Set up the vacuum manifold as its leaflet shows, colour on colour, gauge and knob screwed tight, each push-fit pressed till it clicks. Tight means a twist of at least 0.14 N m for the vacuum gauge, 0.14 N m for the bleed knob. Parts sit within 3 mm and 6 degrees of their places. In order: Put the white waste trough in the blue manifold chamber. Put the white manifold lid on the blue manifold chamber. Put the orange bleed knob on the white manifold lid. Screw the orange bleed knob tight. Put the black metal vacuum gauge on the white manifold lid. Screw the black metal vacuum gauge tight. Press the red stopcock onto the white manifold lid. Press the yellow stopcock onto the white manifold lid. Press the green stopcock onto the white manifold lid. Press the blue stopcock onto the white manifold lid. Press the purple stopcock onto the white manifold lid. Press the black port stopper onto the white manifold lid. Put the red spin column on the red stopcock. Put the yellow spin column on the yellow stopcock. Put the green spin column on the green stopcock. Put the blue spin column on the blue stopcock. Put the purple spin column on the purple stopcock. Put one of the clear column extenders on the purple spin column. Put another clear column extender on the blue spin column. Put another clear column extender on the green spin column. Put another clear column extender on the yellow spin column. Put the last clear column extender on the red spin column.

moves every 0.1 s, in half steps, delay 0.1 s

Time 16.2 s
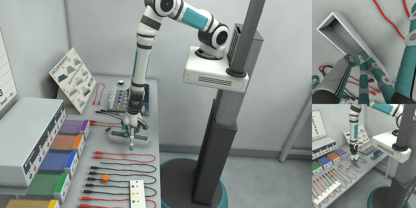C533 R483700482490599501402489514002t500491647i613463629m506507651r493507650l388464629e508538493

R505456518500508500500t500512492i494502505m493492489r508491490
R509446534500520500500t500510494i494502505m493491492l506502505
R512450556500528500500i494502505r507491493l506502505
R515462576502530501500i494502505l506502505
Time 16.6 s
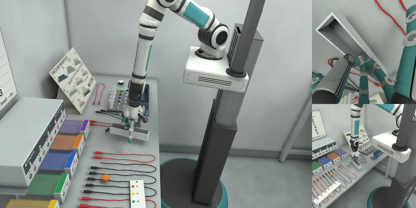C533 R484690489490599503404489527001t500494646i606466635m506508647r494508647l395466635e511529499

R514476584502530501500i494502504l506502504
R514484584499530502500i494502504m493491493l506502504
R516488586501532502500i493502504l507502504
R517488589501532502500i493502504l507502504
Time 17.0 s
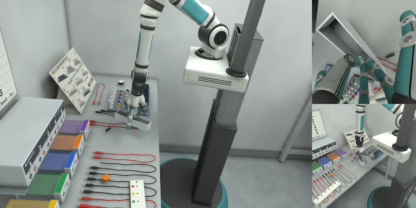C533 R486686505490599505412489546001t500494646i599468639m506508647r494508647l401468640e510524507

R517490589501532502500i493502504l506502503
R515490588501532502500i494502503m493491494l505502503
R517490589501532502500i495502503l505501502
R517490589501532502500
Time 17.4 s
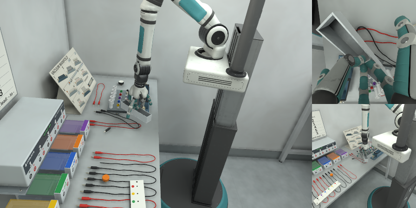C533 R489684527491599508428488568001t500494646i591470644m506508647r494508647l409470644e509521524

R515490588502532501500
R518490587502532501500
R518490587502532501500
R515488588502532501500
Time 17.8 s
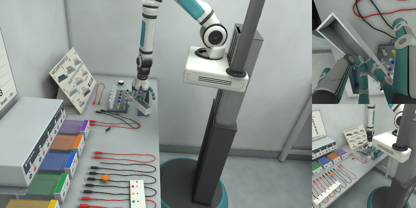C533 R492682546493599511446487583001t500494646i589471645m506508648r494508647l411471645e510519539

R515488588502532501500
R515490588502532501500
R515490588502532501500
R515488588502532501500
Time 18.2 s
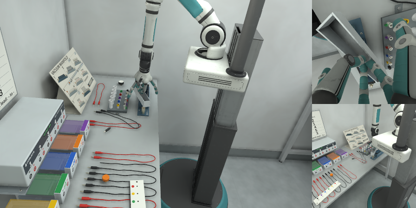C533 R495680566496599513469486594001t500494646i589471645m506508648r494508647l411471645e515517553

R514490586500532500500
R514494586500532500500
R513502581500528500500
R513510569501526498500
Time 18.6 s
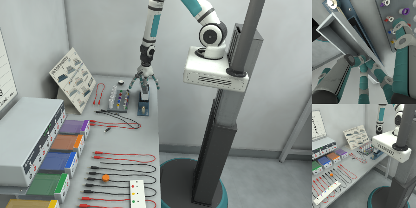C533 R498679585498599513491487599001t500494646i589471645m506508648r494508647l411471645e519518565

R508516544502516499500
R502520521502506501500t500510494m493492494
R501514504
hold
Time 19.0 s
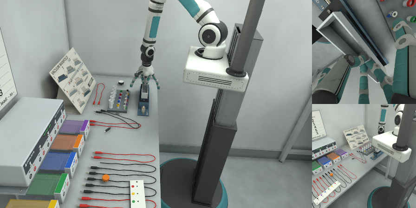C533 R499683591500599514499486599001t500494646i589471645m506508648r494508647l411471645e518522570

hold
R502498501
hold
R502502499502500499500
R501506496503500497500
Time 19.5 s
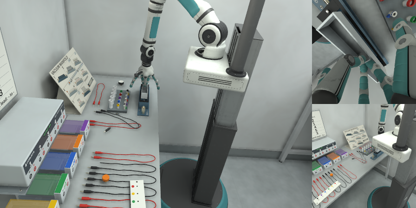C533 R498683591500599514499486599001t500494646i589471645m506508648r494508647l411471645e518522570

R501510496503500497500
R501510498
R502508499
R503506497
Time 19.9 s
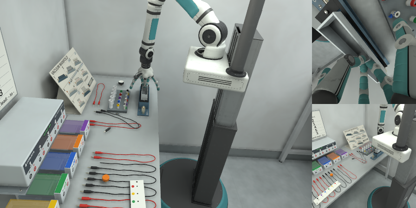C533 R498686590502599516499484599001t500494646i589471645m506508648r494508647l411471645e516524570

R502506494
R501508496m494492495r508491493
R502510499
R502510501
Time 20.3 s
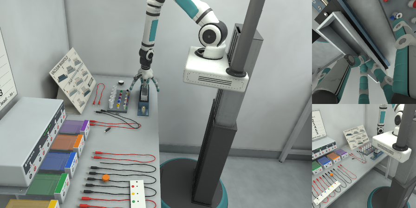C533 R498688590502599516499484599001t500494645i589471645m506508648r494508647l411471645e514526570

R502508501498500501500
R504508501496500501500
R503510503
R501510502498500501500
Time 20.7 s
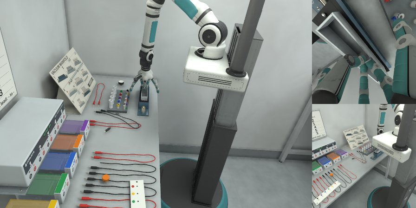C533 R498690590502599514499486599001t500494645i589471645m506508648r494508647l411471645e514528572

R501508502496500501500
R501508502
R502510501496500499500
R504510501
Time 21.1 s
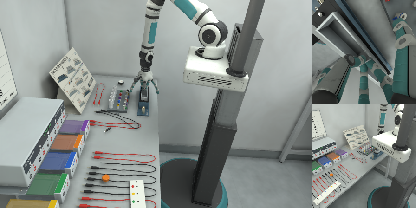C533 R498693590502599512499488599001t500494645i589471645m506508648r494508647l411471645e513530573

R503510503498500501500
R502510501
R502508499
R501508498
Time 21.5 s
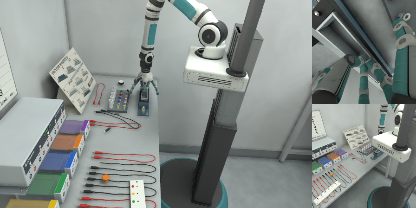C533 R498695591501599510499490600001t500494645i589471645m506508648r494508647l411471645e513532575

R500510500
R502510501
R504510499t501510494m494493495
R502508499
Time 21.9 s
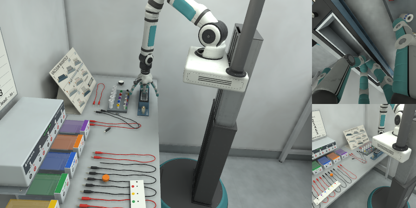C533 R498698591501599510499490599001t500494645i589471645m506508648r494508647l411471645e512535575

R502508499
R502510501
R502506501
Rt501510494m495494496
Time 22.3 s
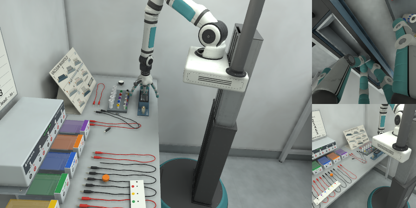C533 R498700591501599510499490599001t500494645i589471645m506508648r494508647l411471645e511537576

Rt501510494m494493495
Rt501510494m495494496
Rt501509494m496495496r508492493
R502498499t500504497m498498498r504496497
R502494499t500499500m501500500r500499500
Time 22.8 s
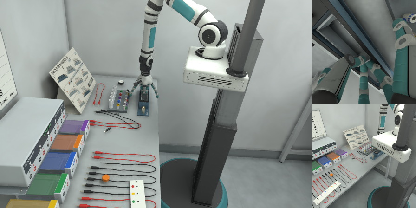C533 R498700590501599510499490599002t500494645i589471645m506509648r494509648l411471645e511537576

R502488501r499500500
R502484499t500499500m500501500
R504478499r500501499
R504470499t500499499m501502499r499502499
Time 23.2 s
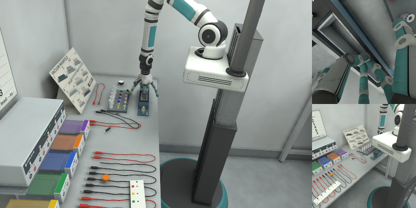C533 R498696591501599510499490599005t500492646i589471645m507510648r492509648l411471645e512534575

R504472493t500494500i506498497m503504499r498504499l494498497
R502478486500498500500t500490501i513496492m504506499r496506500l487496493
R502484465498492499500t500488501i516495490m505508500r495508500l487496492
R503490442498486499500t500488501i513496491m506508500r494509500l487496492
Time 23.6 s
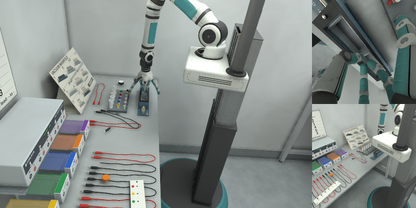C533 R498691587501600510496490599019t500483646i600468639m511515647r489515647l401467640e513529571

R502496430500484500500t500488501i510496492m507509500r493509500l489497492
R502500430500484500500t500488500i508497493m507509500r493509500l491497493
R504502432498484501500t500488500m507510500r493510500l494498495
R504502426498482501500t500488500i504499497m507510500r493510500l496499496
